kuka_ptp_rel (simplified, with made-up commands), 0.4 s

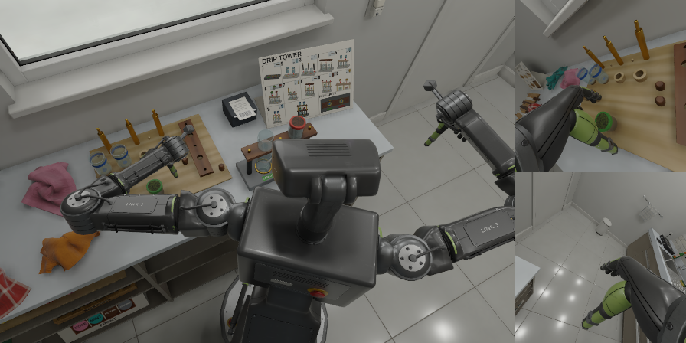R joints 112 61 -96 106 -113 104 -88, 489 -372 1135, -1 1 -100, 58 -82 -1, 96, tips 15 -12 123, 21 106 124, 4 106 125, -13 107 122, -28 104 102. L joints 97 106 -113 132 43 -92 109, 267 511 943, -2 -1 -100, -20 -98 1, 94, tips 15 8 124, 24 -102 126, 7 -102 126, -10 -40 66, -21 -39 59. Torso joints 456. Base. Camera -262 68 1941, 51 10 -85, 23 -97 3

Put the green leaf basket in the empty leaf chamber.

R: PTP_REL {A1 0.06, A2 -0.03, A3 0.02, A4 -0.06, A5 0.04, A6 0.04, A7 -0.06}
L: PTP_REL {A1 -2.26, A2 5.84, A3 -0.91, A4 -2.69, A5 -2.36, A6 4.53, A7 -0.42}
L: GRIP(94.3)
